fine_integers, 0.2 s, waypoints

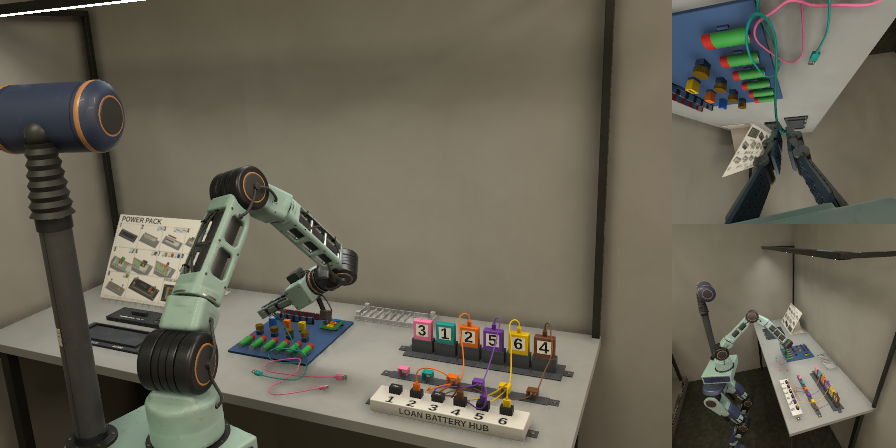R 510 284 1001, -13 84 -52, -96 -24 -16, 10. Base. Camera -588 -906 1644, 73 63 -26, 64 -77 -6
51016,28356,100089,-18390,13046,8767,978,0,0,0

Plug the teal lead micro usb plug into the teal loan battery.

53832,28091,105089,-17351,12773,7839,28,54,-3,0
